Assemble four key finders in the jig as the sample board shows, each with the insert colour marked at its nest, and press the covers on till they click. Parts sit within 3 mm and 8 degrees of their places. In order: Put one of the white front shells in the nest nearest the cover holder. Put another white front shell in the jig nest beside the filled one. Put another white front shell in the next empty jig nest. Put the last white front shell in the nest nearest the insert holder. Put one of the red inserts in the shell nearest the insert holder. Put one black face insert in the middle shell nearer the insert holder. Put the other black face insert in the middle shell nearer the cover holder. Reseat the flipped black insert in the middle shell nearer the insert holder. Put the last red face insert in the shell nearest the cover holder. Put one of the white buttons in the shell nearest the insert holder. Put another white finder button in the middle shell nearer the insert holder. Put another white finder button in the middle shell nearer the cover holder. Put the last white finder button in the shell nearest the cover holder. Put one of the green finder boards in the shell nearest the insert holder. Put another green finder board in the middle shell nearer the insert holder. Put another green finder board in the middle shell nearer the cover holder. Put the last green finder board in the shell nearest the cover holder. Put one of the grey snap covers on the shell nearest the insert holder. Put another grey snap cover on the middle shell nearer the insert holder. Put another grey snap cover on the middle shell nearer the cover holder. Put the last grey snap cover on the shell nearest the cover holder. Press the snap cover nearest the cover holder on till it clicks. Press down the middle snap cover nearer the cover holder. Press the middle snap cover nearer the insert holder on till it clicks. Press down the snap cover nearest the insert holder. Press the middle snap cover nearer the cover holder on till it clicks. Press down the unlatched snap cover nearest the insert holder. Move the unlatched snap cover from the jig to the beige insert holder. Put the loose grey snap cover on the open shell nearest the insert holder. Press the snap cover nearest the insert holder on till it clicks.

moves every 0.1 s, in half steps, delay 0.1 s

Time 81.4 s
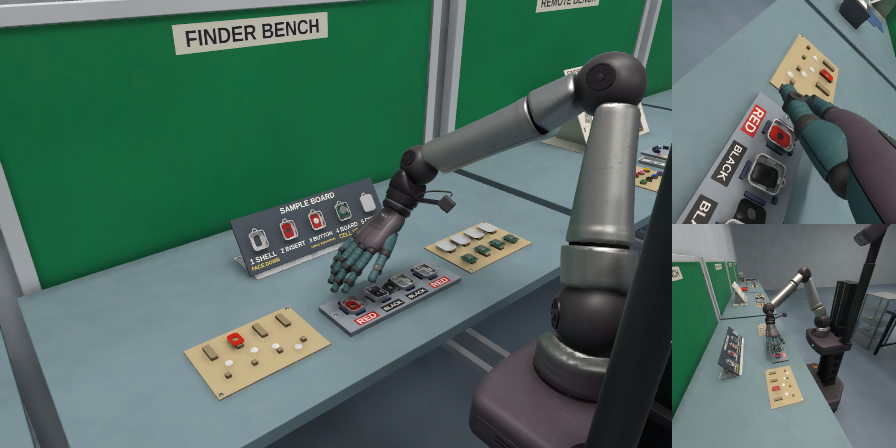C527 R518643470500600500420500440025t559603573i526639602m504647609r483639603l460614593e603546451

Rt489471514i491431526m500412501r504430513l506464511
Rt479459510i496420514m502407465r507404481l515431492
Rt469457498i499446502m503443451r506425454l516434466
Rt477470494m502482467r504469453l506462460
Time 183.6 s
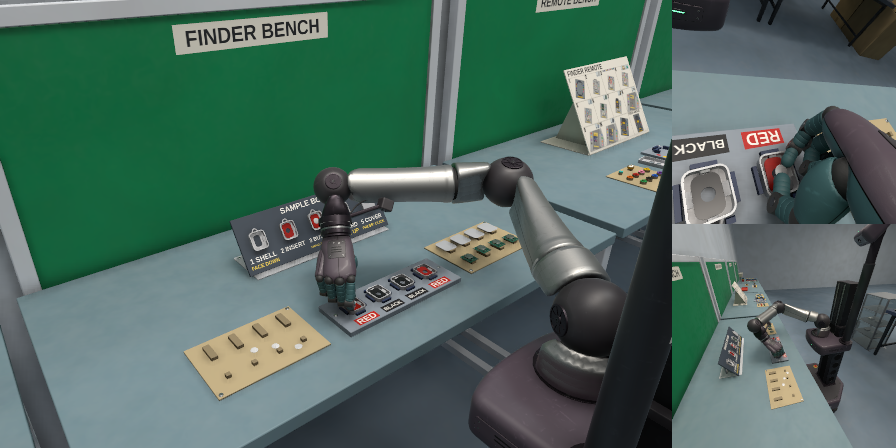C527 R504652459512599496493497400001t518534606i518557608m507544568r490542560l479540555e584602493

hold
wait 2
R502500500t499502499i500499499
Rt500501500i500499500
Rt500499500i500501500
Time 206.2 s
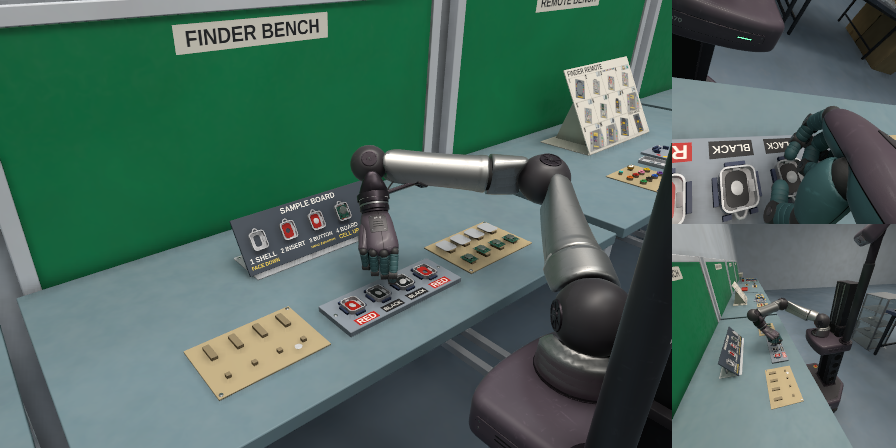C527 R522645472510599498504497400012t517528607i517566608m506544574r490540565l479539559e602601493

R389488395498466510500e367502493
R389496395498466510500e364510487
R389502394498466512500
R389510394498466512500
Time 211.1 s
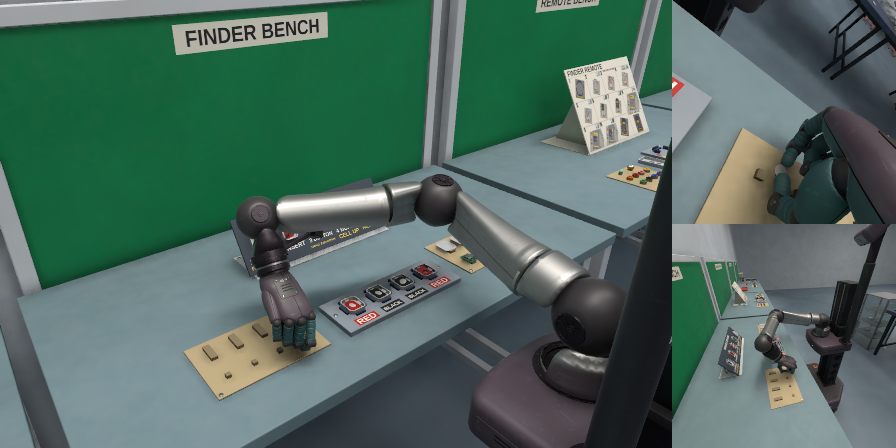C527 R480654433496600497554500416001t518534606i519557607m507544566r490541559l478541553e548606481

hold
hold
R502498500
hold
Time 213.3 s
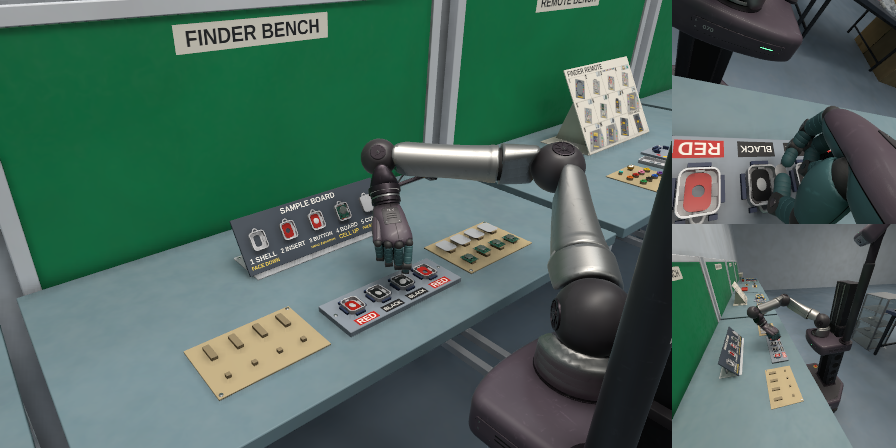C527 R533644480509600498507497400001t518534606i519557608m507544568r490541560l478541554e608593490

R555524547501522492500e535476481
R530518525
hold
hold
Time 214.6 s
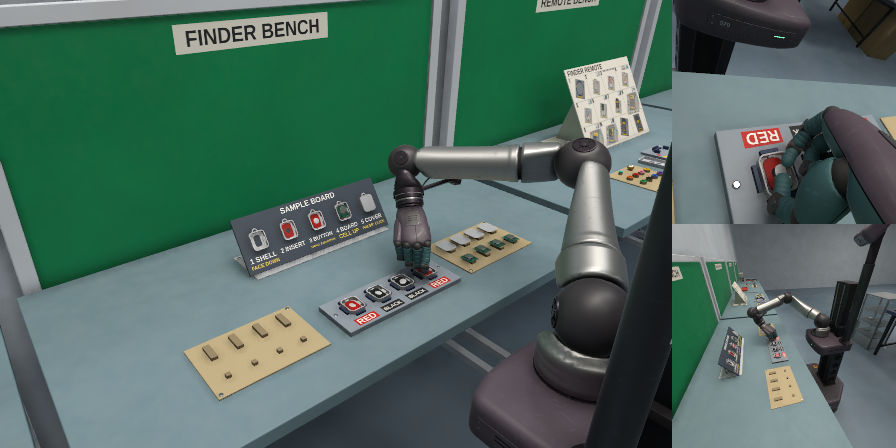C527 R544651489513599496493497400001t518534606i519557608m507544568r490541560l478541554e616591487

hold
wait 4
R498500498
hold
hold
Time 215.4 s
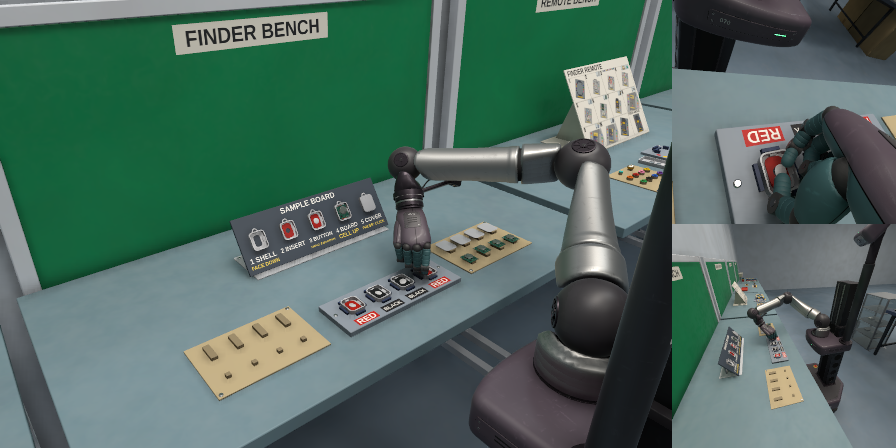C527 R544652489513599496493497400001t518534606i519557608m507544568r490541560l478541554e616591487

hold
R501498496
Ri500499499l501500501
Rt500501500i500499500l501500500
Rt500499500i500501500l500500499
Rt500497500i500502500l499500500
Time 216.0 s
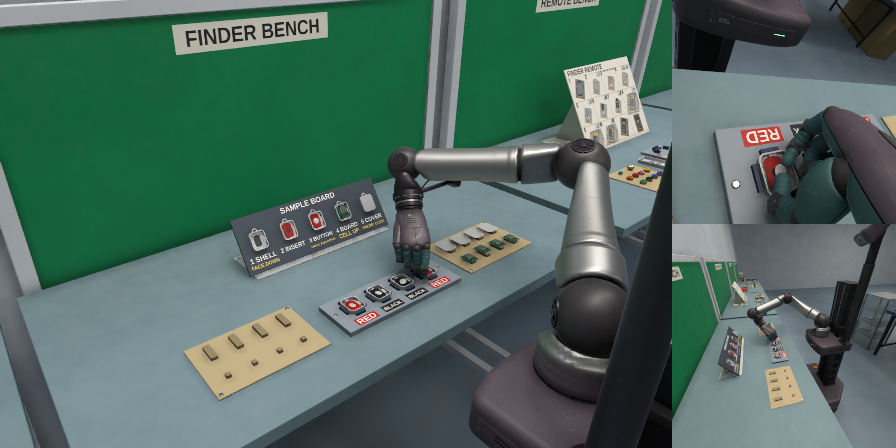C527 R544652489513599496493497400001t518534606i518557607m507544568r490541561l479541555e616591487

R500500498
Rt500499500i500503500m500500502r500500502l500500502
Rt500501500m500499504r500499503
Rm500499505r500498503
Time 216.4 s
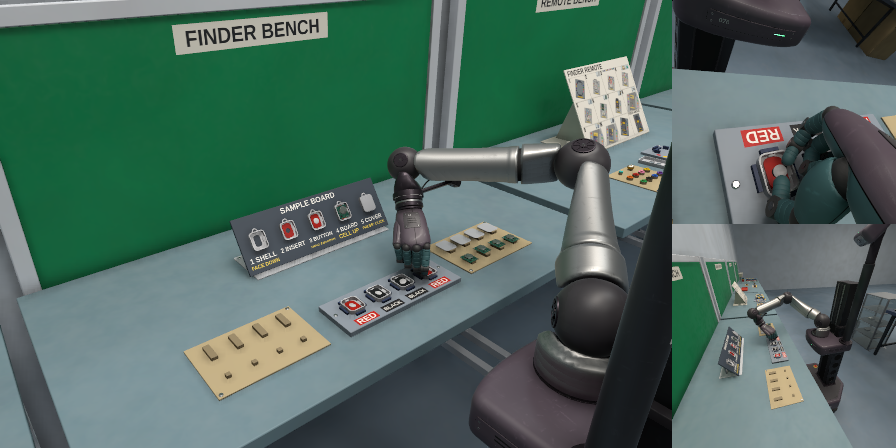C527 R544652489513599496493497400005t518532606i519559607m507544568r490541561l477541555e616591487

Rr500499503l501500502
Rm500500503
Rr500500502
Rr500500501l500500501
hold
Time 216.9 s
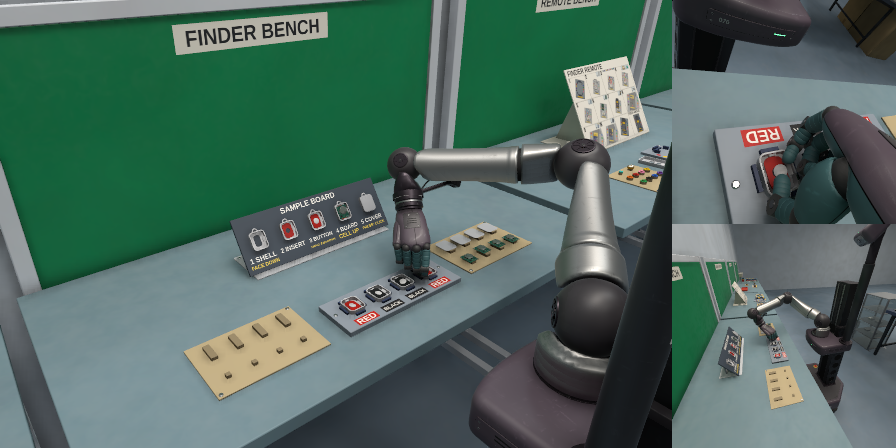C527 R544652489513599496493497400004t518533606i519561608m507543574r490540566l478541558e616591487

R502498498l500499501
R502492498500502500500
R502484498498506502500
R502470500493518509500l501499501
R502458500488530514500
R502450502485538520500
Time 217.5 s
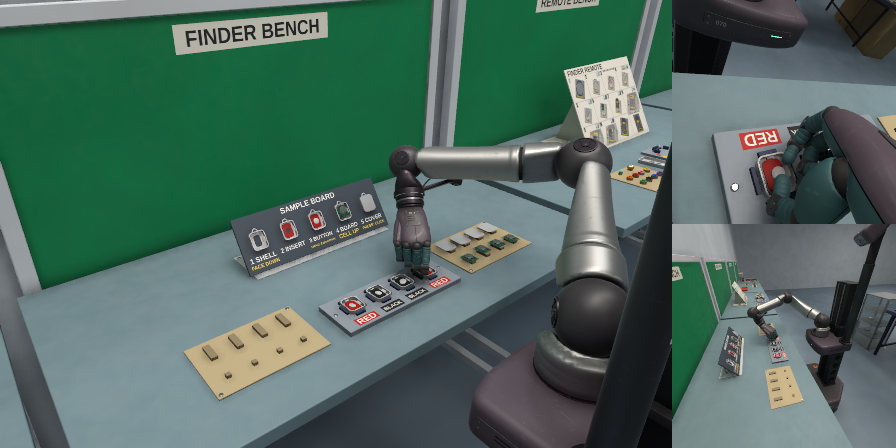C527 R544650489512599495490496401004t518533606i519561608m507543574r490540566l478539559e617591486

R500448502482542522500
R496456501483540520500
R494468501485536518500
R494482499490524513500
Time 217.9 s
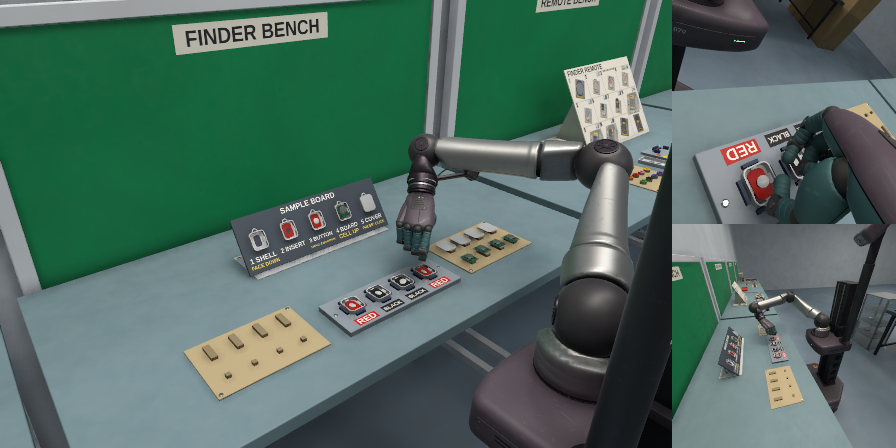C527 R543643489499599485470486406004t518533606i519561608m507543574r490540566l479539559e626591483

hold
hold
R500498498498502500500
hold
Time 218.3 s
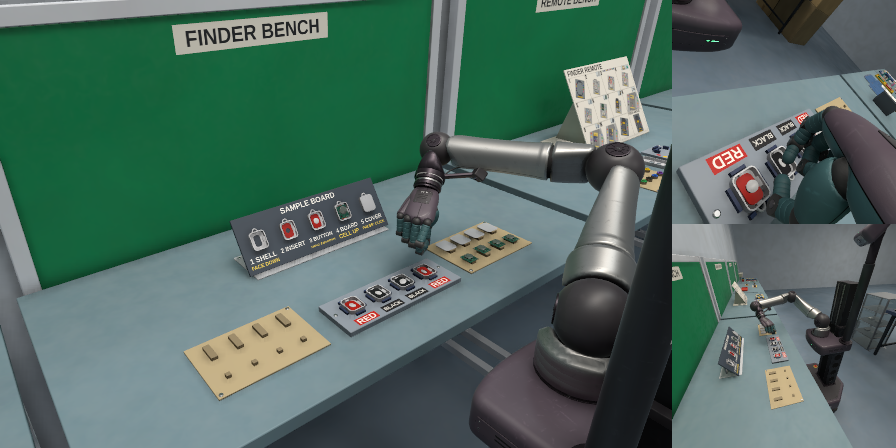C527 R542641489492598481462480410004t518533606i519561608m507543574r490540566l479539559e630592482

hold
Ri499501501
Rt512506503i498510506m499500506r500500501
Rt534521500i499536511m498511531r500501517l500499504
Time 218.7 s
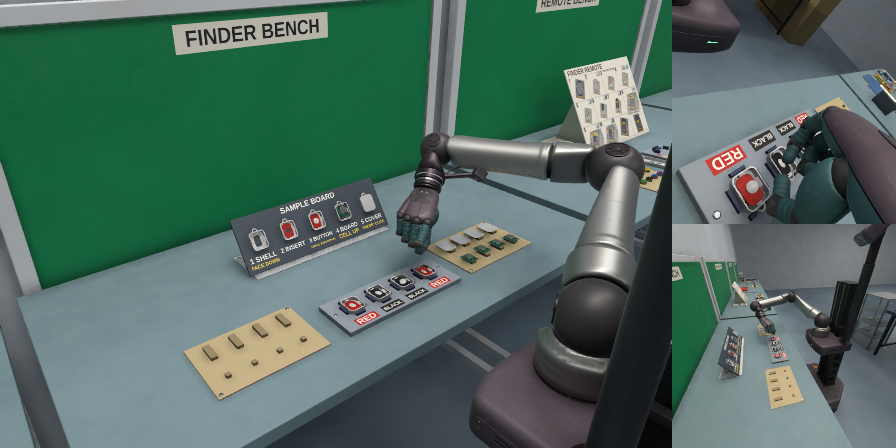C527 R542641489492598481461479410004t518533606i518561608m507543574r490540566l479539559e630592482

Rt545538489i500560502m496553550r497527548l496507529
Rt535550475i509567485m497597529r491579546l488541544
Rt508551467i508546479m500597495r493598516l477575526
Rt491538474i508521485m502560476r496577484l482572499
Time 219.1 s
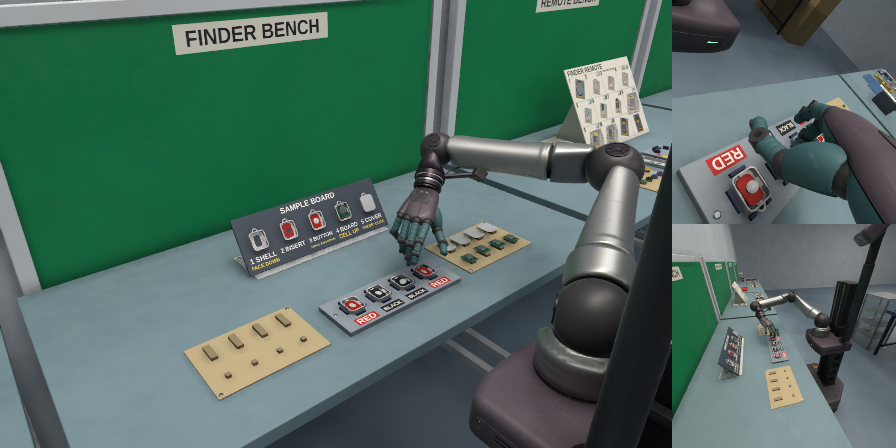C527 R542641489492598481461479410032t568576593i521630608m502615625r484588621l469558600e630592482

Rt488520485i503503497m502513491r501525487l495545483
Rt494504498i499492508m500493506r501504497l501511492
Rt498485510i492463525m499455521r501480512l502497502
Rt492470514i491432527m500413501r504430509l506463515
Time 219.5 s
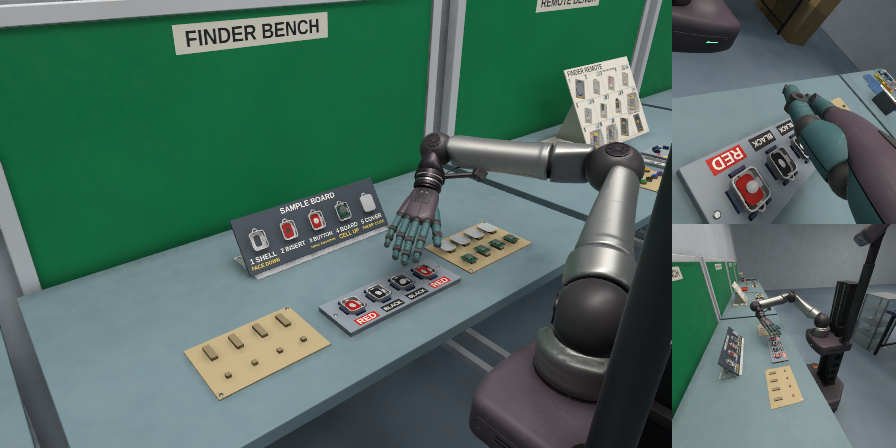C527 R542641489492598481461479410021t556603574i525636605m504642612r483636605l459617590e630592482

Rt480458510i494424516m502409464r506407475l514430497
Rt469457498i499442502m502442453r506429451l516431468
Rt477471494i501473497r503472454l507458460
Rt485482494i500492498
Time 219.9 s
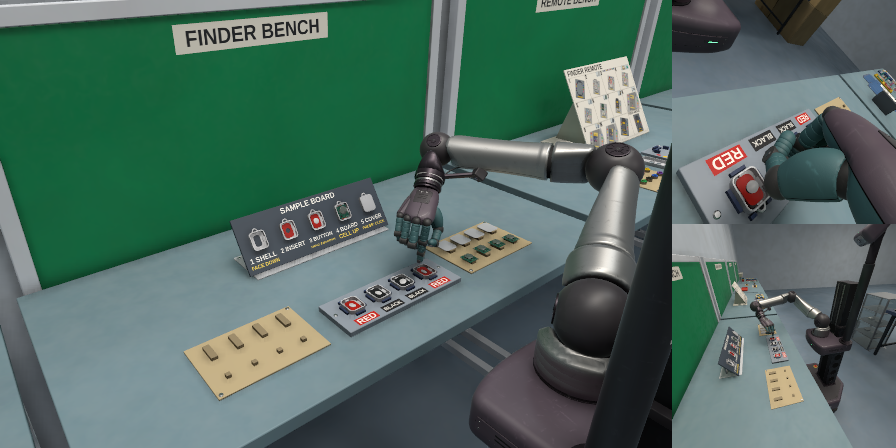C527 R542641489492598481461479410000t532557585i516555627m506544583r490541578l473541578e630592482

Rt493496496i500496499m500499494r500500493l504499493
R500500498t497498499i500498499m500500495l501500495
R500508498t498497500i501497499r500500499l501501496
R500518498t499498500
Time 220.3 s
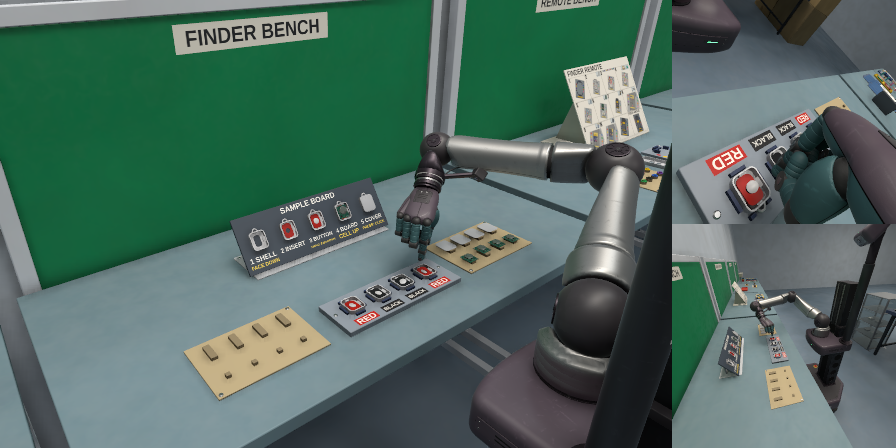C527 R542641489492598481461479410000t522546580i517550625m506543575r490540566l478538562e630592482

R500526498t499499500
R500528498e505518505
R500528500e505522507
R500526500
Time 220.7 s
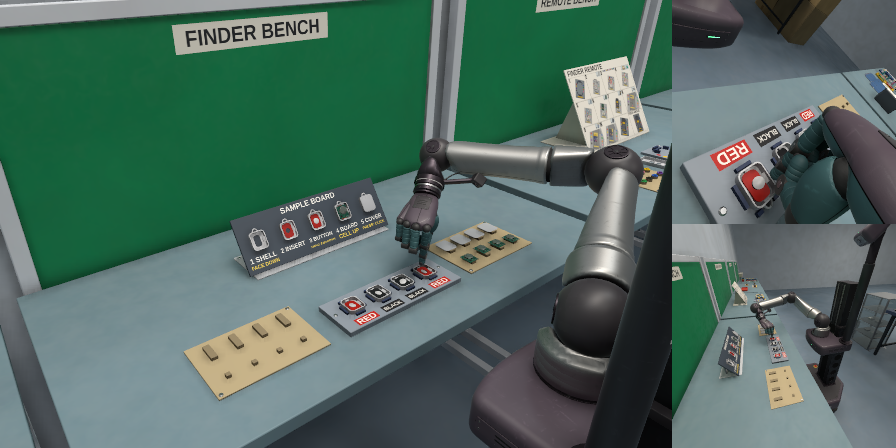C527 R542644489492598481461479410000t521544580i518546624m506543574r490540566l478539560e630593483

R500522500
R500518498
R502510498
R504506501
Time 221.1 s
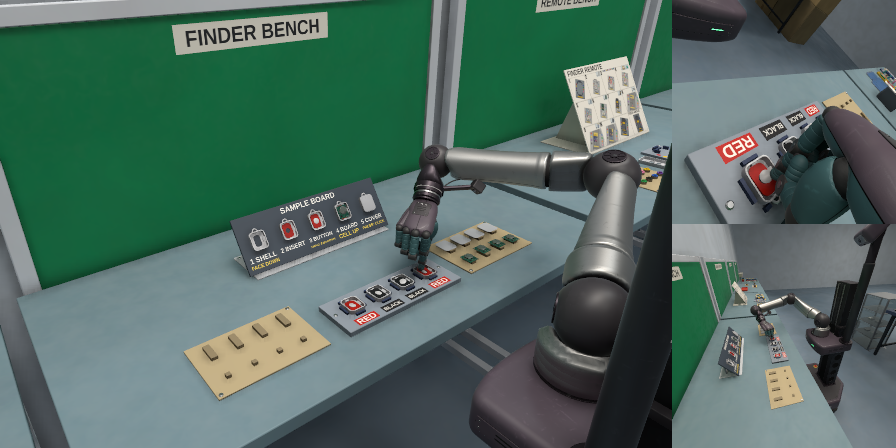C527 R542648489492598481461479410000t521544580i518546624m506543574r490540566l478539560e630596484

R506500501
R506500501i499502501
R504494501
R502488500
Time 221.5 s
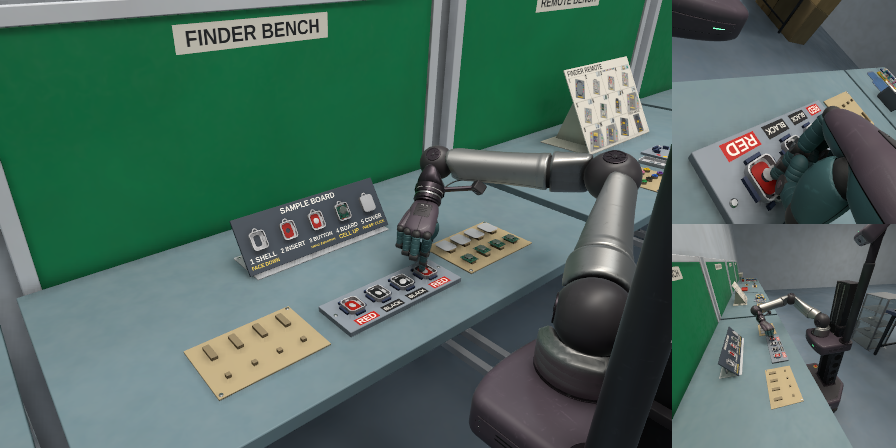C527 R543648490492598481461479410000t521544580i517548625m506543574r490540566l478539560e630596483

R496476501
R490470502
R488474502
hold
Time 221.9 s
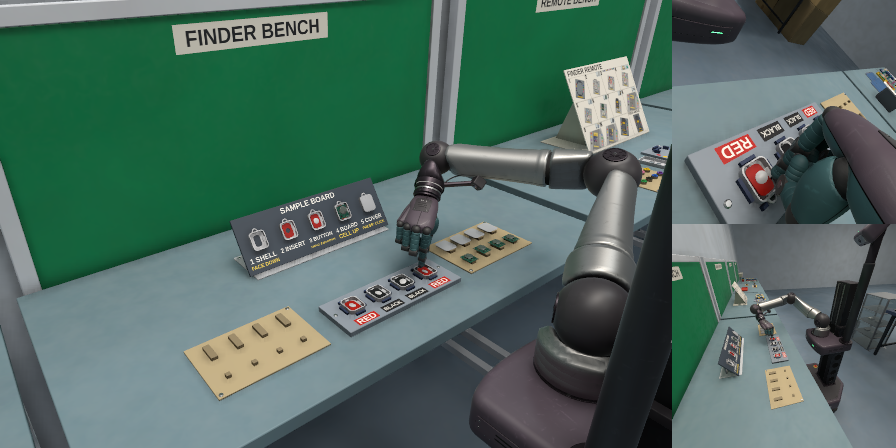C527 R542645490492598481461479410000t521544580i517548625m506543574r490540566l478539560e630595483

Ri500499500
hold
hold
R505504493
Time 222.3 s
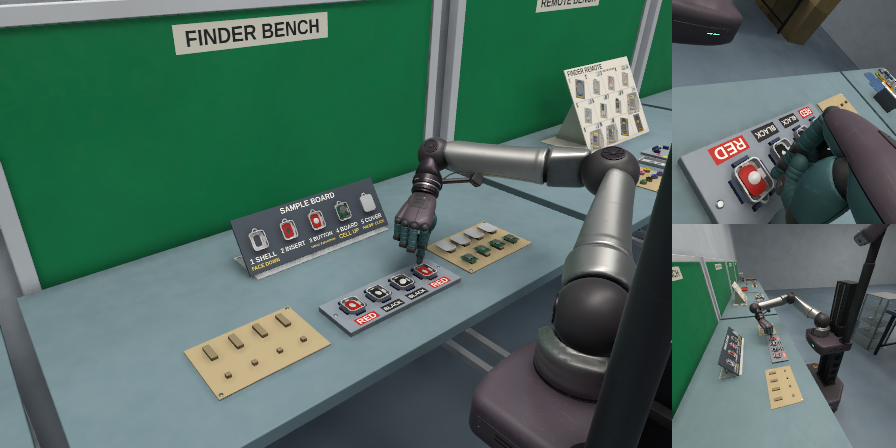C527 R541644491492598481461479410000t521544580i517547624m506543574r490540566l478539560e629594484

R508510487502500502500
R508518487
R506520491
R503520496500500500500
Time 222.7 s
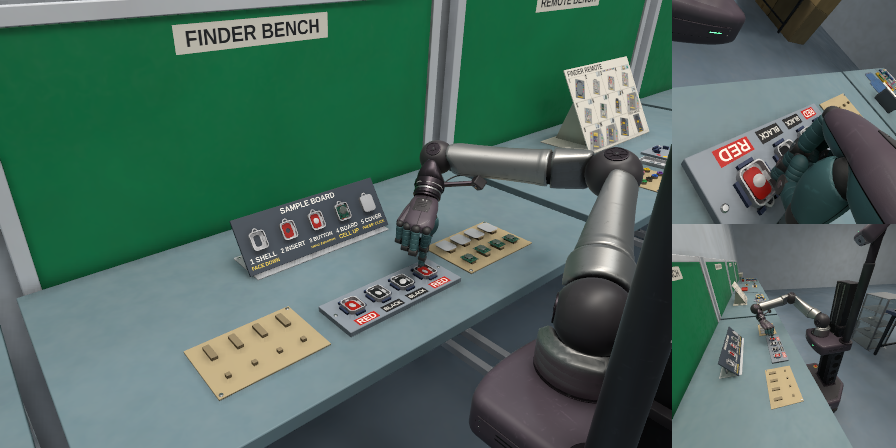C527 R542646489491598481461479410000t521544580i517547624m506543574r490540566l478539560e630594483

R502516498
R502510500
hold
R504502503
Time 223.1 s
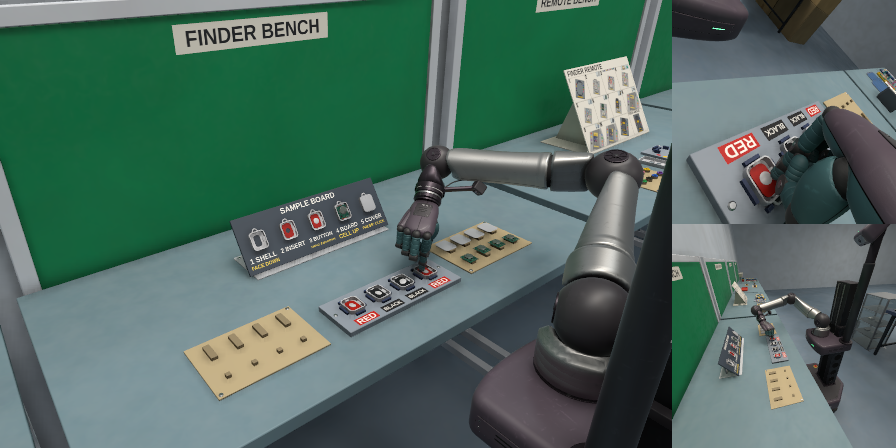C527 R542648489492598481461479410000t521544580i517547624m506543574r490540566l478539560e631596483

R504500503
R504494503
R502486500
R496476501
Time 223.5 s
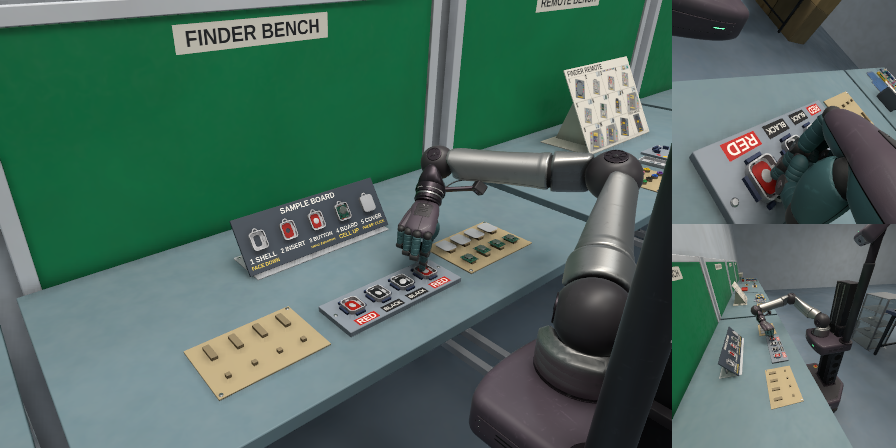C527 R543648490492598481461479410000t521544580i517547624m506543574r490540566l478539560e631596483

R490470502
R488474502
hold
hold
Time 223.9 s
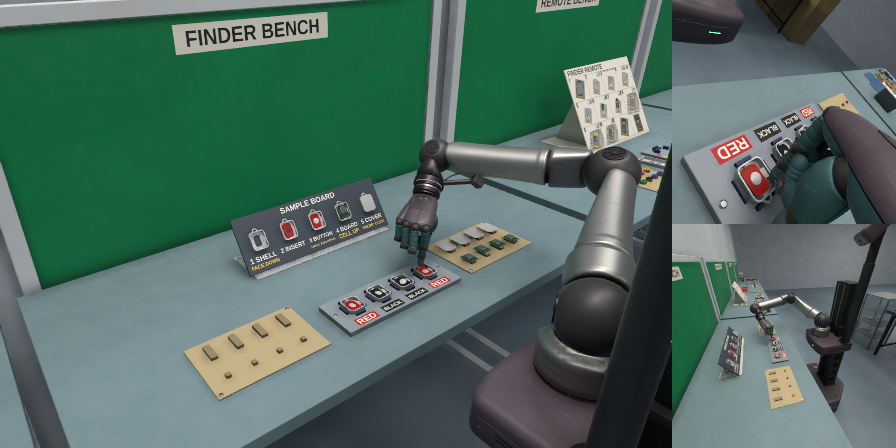C527 R542644490492598481461479410000t521544580i517547624m506543574r490540566l478539560e630594483

hold
hold
R493500491
R483502481
R467504466
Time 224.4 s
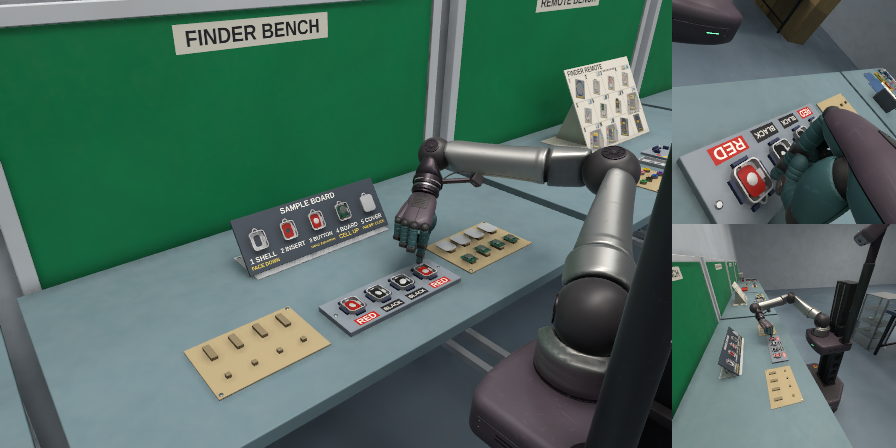C527 R541644490492598481461479410000t521544580i517547624m506543574r490540566l478539560e629594483

R456506459
R456506459
R465508464
R477512476
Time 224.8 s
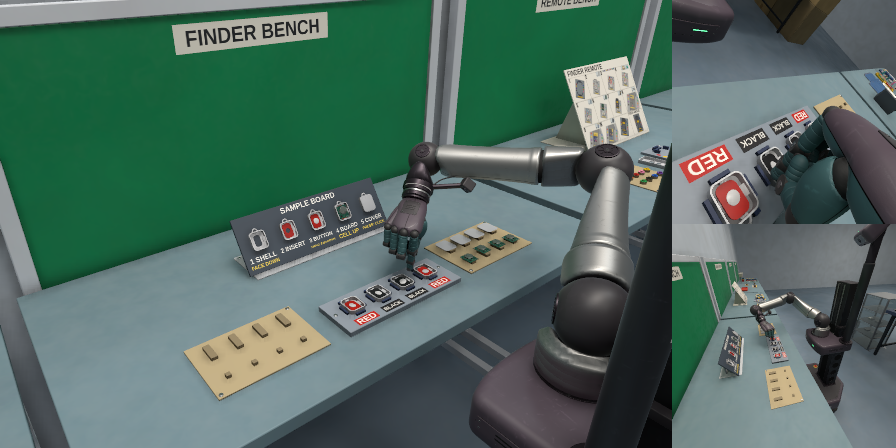C527 R535645485492598481461479410000t521544580i517547624m506543574r490540566l478539560e626593484

R490516486
R497518493
R500516498
R500510498e501514504
